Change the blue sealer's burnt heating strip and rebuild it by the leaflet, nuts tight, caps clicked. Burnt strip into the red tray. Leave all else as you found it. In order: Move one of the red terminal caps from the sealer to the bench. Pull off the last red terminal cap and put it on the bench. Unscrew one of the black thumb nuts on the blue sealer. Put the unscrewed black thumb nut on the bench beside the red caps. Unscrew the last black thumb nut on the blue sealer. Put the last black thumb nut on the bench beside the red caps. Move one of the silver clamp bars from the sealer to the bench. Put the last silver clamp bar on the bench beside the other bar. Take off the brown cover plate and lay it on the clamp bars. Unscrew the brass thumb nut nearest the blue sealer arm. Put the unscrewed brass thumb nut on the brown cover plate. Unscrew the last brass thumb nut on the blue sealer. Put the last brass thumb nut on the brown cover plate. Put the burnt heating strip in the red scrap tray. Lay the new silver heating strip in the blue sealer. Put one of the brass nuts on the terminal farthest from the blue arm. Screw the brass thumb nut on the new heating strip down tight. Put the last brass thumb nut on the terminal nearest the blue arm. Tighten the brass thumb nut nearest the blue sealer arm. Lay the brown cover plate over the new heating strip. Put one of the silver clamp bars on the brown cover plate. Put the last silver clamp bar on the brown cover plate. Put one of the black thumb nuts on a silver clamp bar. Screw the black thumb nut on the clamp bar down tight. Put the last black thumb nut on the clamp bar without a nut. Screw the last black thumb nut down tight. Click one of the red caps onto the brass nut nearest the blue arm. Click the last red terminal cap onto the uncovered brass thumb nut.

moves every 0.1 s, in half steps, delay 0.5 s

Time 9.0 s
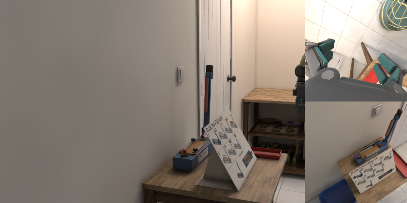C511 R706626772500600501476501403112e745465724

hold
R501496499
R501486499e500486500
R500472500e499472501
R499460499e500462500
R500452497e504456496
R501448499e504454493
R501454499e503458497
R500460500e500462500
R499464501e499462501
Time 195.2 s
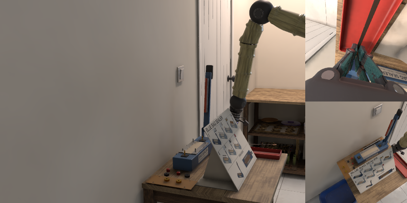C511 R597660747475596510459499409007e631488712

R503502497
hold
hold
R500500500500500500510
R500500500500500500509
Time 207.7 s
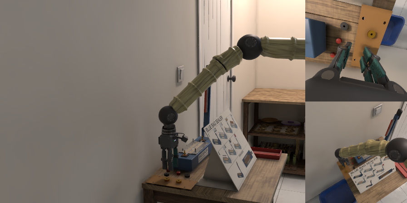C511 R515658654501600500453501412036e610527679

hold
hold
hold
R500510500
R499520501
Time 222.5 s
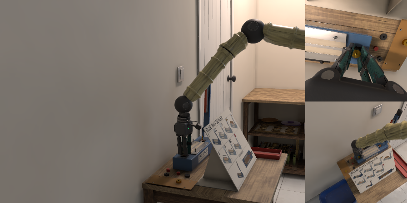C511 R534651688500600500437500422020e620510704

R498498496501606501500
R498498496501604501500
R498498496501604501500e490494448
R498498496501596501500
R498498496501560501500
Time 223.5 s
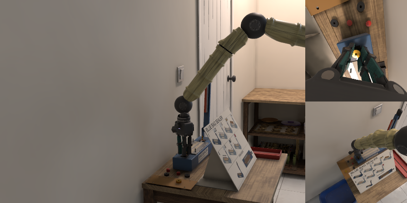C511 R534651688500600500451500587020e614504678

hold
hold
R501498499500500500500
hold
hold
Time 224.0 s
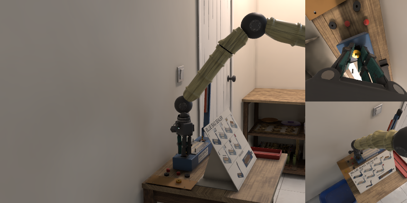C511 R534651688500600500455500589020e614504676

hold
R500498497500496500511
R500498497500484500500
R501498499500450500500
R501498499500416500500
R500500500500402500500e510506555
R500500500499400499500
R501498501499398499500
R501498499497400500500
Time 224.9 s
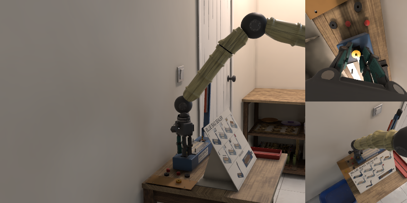C511 R534651688500600500451500587031e614504677

R501498499499398501500
R501498499500398500500e512516550
R501498499500398500500
R501500501499400499500
R503500500499400499500
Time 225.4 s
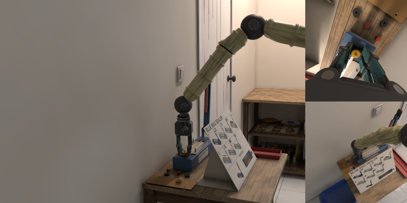C511 R534651688500600501401500515031e616505690

R501500499500400500500e514520542
R501498499500398500500
R500498500499398499500
R499500499497400500500
R501500499500400500500e512524535
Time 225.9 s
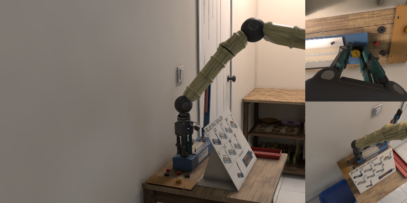C511 R534651688500600500433500426031e619509703

R501498499500398500500
R501498499500398500500
R501500499497400500500
R501498499499404499485e510522525
R500498500500432500500
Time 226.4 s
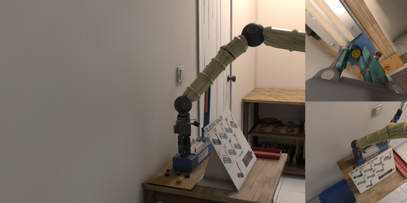C511 R534651688500600500524500403031e622515712

R500500500500472500500
R500500497500530500500
R501500499501580501500
R501500499501602501496e493480481
R501500499501606501500
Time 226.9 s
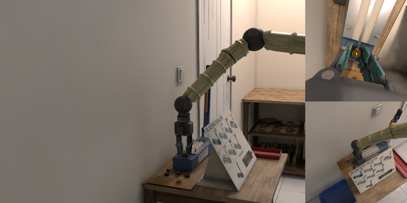C511 R534651688501600500594500465031e625521720

R501500499501604501500
R501500499501604501500e490480472
R501500499500606500500
R501500499500606500500
R501500499501606499500
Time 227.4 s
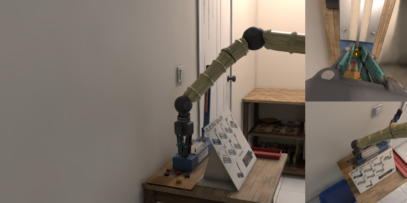C511 R534651688500600500574500433020e624519717

R501500499503604500500e488478460
R500500497503604500500
R501500499501606499500
R500500497501604499500e489484455
R500500497503604500500
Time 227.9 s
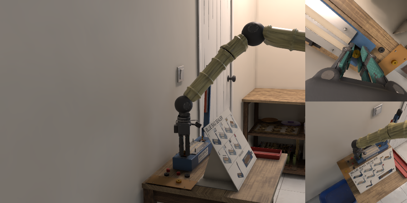C511 R534651688500600499482499402020e621513709

R501498499501604501500
R500498497500606500500e488488450
R500498497501606499500
R500498497503604500500e488492447
R500498497503602500500
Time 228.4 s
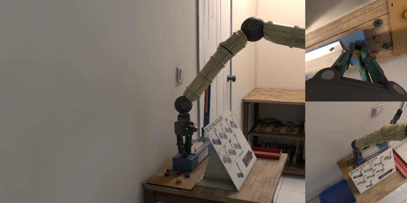C511 R534651688500600500407500463020e618508698

R500498497501596501500
R500498497501560501500
hold
hold
hold
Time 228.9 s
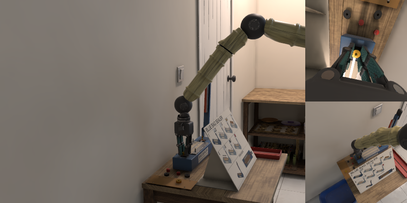C511 R534652688500600500419500559020e615504684

R500498497500496500511
R500498497500486500500
R500498497500450500500
R501498501500416500500e510502549
R503498503500400500500
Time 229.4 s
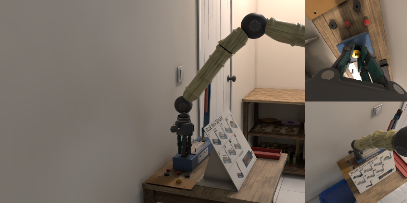C511 R534652688500600500455500589020e614504677

R501500501500398500500
R500500497500400500500
R500498497499400499500e513512554
R503498500499398499500
R501500501497398500500
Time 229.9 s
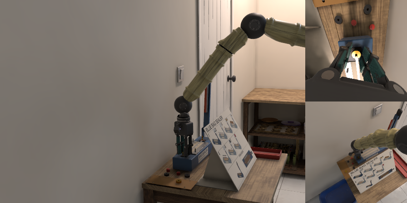C511 R534651687500600500426500568031e615504682

R501500499499400499500e513520549
R501498499500398500500
R501498499499398501500
R501498499500400500500
R501500499500400500500e511524539
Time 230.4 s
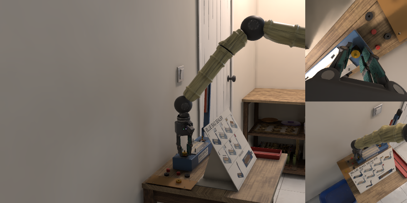C511 R534651688500600501403500476031e617507696

R500500500499400499500
R501500501499400499500
R501498499500398500500
R500498497499398501500e510524531
R501498499499400499500
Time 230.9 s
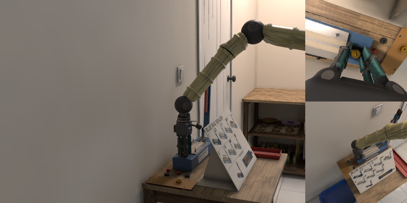C511 R534651688500600501466501406031e621512707

R501500501499400499500
R500498497500404500485e511518523
R501500499500432500500
R501500499500472500500
R501498499499530501500
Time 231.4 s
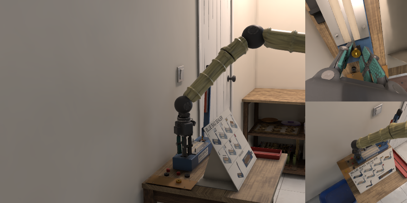C511 R534651687500600500560500420031e624518716

R501498499499580501500
R501498499501602501500
R501498499503606500500e490480475
R501498499503604500500
R501498499500604500500
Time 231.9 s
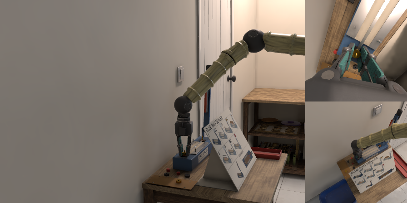C511 R534652688501600501597500477020e625522721

R501498499500606500500e490478469
R501498499503604500500
R501498499503606500500e488480465
R501498499503606500500
R501498499500606500500
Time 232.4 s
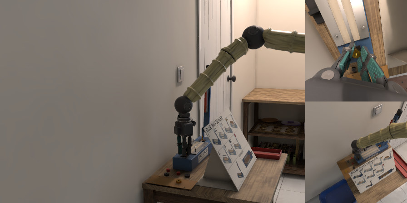C511 R534652688500600500542500409020e623517715

R501498499500604500500
R501498499503602500500e487482454
R500498497503604500500
R500498497501604499500
R500498497501604499500
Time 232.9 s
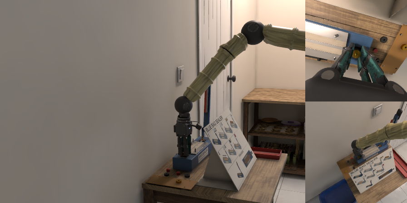C511 R534652688500600500445500416020e620511706

R501498499503606500500e488488450
R501496499503606500500
R501496499501604501500
R500496497501596501511
R500496497501556501500
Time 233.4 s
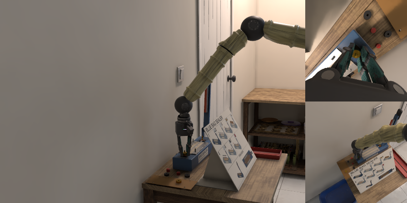C511 R534652688500600500400500502020e617506693

R500496497501506499500
R503500503501456499500
R501502501500416500500e510504549
R500500500500400500500
R500498500500398500500
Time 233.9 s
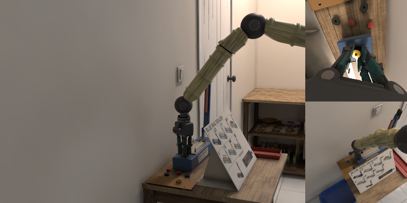C511 R534652688500600500447500585021e614504679

R501496499500398500500
R503498497499398499500e513512554
R503500500499398499500
R501500501497400500500
R501500499499400499500e513520549
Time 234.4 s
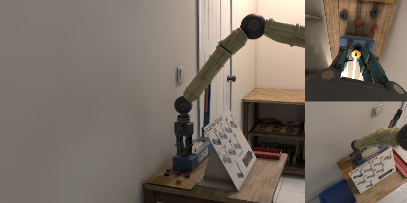C511 R534652688500600501415500552031e615505686

R501498499500400500500
R501498499499398501500
R500498500499398501500
R500500500500400500500e514522539
R501500499499398499500
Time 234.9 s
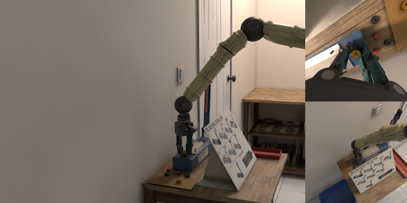C511 R534652688500600500410500457031e618508699

R501500499499400499500
R501498499500400500500
R501498499500400500500e512522529
R501498499500398500500
R500500500500398500500
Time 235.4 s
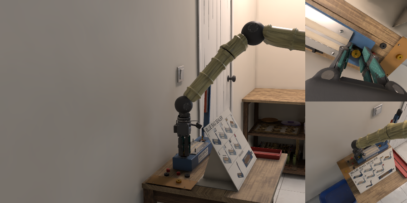C511 R534652688500600500485500401031e622514710

R499498499499404499485e510520522
R501498499499434499500
R503500500500464500500
R501498499499486501500
R500498497499496501500
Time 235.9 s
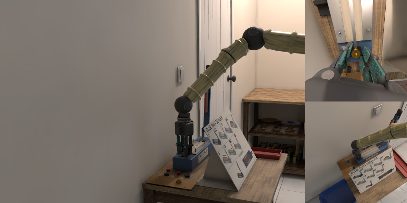C511 R534652688500600501574500433031e624520718

hold
hold
hold
hold
R501500499501544501500
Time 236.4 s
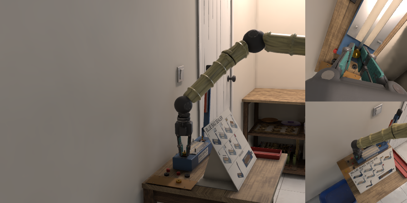C511 R534652688500600500598500480020e626523721

R501500499501588501500
R501500499501602501500e493484483
R501500499501602499500
R501500499500602500500
R501500499501602501500
R501500499503602500500e490482472
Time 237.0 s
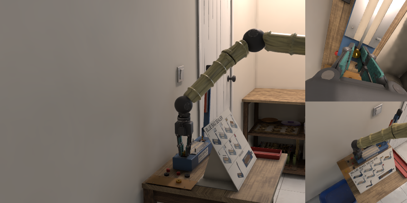C511 R534652688500600500591500459020e625522720

R501500499501602499500
R501500499500602500500
R501498499500600500500
R501498499503602500500
R501498499503602500500e486482458
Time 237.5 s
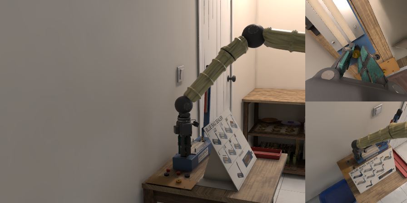C511 R534652688500600500516500401020e623516714

R500498497501602499500
R501498499500600500500
R501498499503600500500
R501498499503598500500e489486453
R500498497501582501500
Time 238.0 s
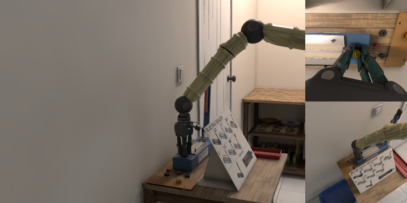C511 R534652688500600500427500432020e620510704

R501498499500566500500
R501498499500558500500
R500498497501558499500
R500498497501558499500e494498473
R500498497501554501500
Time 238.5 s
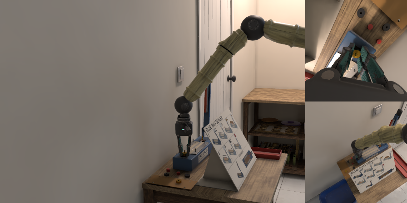C511 R534652688500600500402500520020e617506693

R501498499501542501500
R501498499500484500500
hold
hold
hold
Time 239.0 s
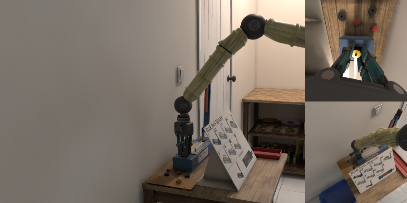C511 R534652688501600500428500569021e615505684

hold
R501498499500500500511
hold
hold
hold
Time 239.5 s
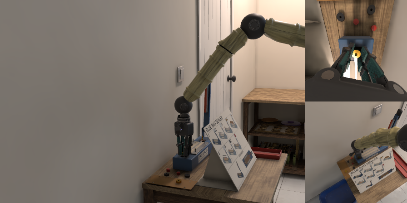C511 R534652688500600500426500567020e615504683

hold
hold
hold
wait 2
R501498501
hold
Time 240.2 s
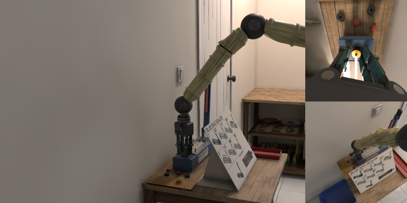C511 R534652688500600500426500567032e615504683

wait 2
R501486499
R498474496501498499500
R488468481503492497500
R474472461504486496504
R465484434505486494500e487516451
R465500413507486495500
R473520401505486497500
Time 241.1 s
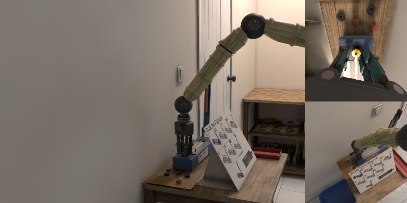C511 R534651688500600500426500567032e615503684

R481536395505486497500
R489546394505486497500
R494548398507486498500e488550426
R496544414506488500500
R497536434504492498500
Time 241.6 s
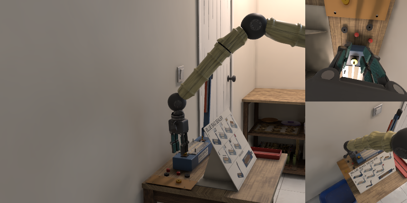C511 R527646674504600505419501559036e613505672

R499524453501494499500
R501514472500496500500
R501506487
hold
hold
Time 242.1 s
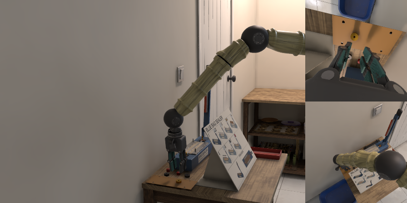C511 R524658647506599511412500548036e609519652

hold
hold
R501510501
R501520501
R501524501
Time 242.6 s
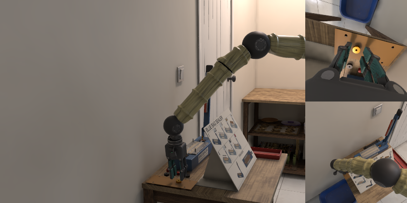C511 R524662640507599512411501545036e608524646

R499520501
R500512500501500501500
hold
hold
R501498499500500500481
hold
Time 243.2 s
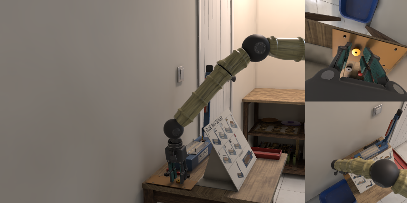C511 R524666640507599512411501545036e608527646

hold
hold
hold
hold
R501486501500500500496
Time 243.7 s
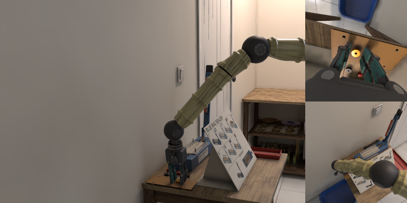C511 R524667640506599512411500545031e608528645

R502474504500498500500
R510466519500490500500
R519462539500482500500
R528456565500474500500
R535448584499470499500e513422570
R540446594499470499500e518422583
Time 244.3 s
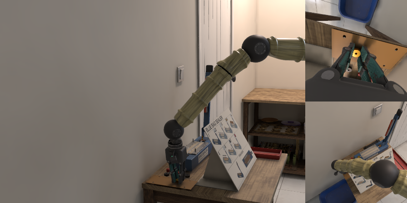C511 R524666641506599512411500545020e608527646

R543448599501470499500e523426582
R543454599501468499500
R540456602501468499500
R542466607501470499500
R542474609501470499500
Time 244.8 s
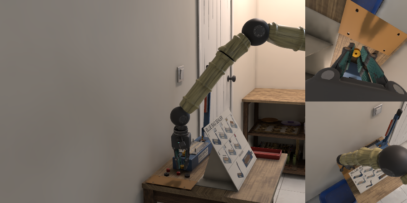C511 R531654657503599513403500525020e610510656

R541482608500472500500e534472594
R541488608499474499500
R541492611501474499500
R541496611501474499500
R539498610500472500500e544500598
